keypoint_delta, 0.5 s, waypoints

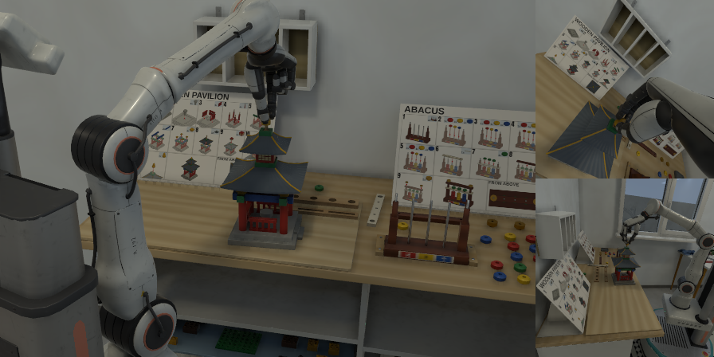R -3 418 1385, 9 99 9, 15 -10 98, 5, tips 21 53 176, 34 78 178, 9 81 179, -14 61 79, -31 60 72. Base. Camera 751, 0 39 92, 100 -1 0

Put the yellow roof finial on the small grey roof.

R500507500500499505499500494t501508498i499496499m500494497r500500500l501499501 B500500500
